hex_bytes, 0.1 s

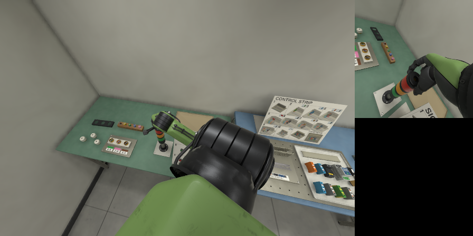R -110 591 361, 0 100 0, -38 0 92, 17, tips -5 24 124, 35 67 126, 6 45 69, -10 42 62. Base. Head -52 54. Camera 904, 0 81 59, 100 0 0

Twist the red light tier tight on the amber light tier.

800800800800800800F768187F58007E580E801800800800800800800800800800800800
